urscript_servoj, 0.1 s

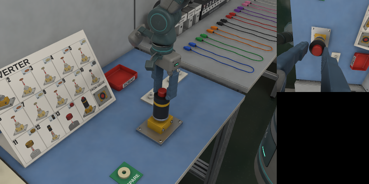R joints 8 38 115 1 26 109, 514 -67 171, 1 1 -100, 88 -47 0, 44. Torso joints 337. Base. Camera 334 632 748, 26 -73 -64, -94 -34 1
servoj([0.1430, 0.6640, 2.0144, 0.0204, 0.4552, 1.9016])
rq_move(132)
set_torso([0.337])
set_base([0.000, 0.000, 0.0000])

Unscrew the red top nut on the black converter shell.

servoj([0.1487, 0.6588, 2.0282, -0.0111, 0.4505, 2.4304])
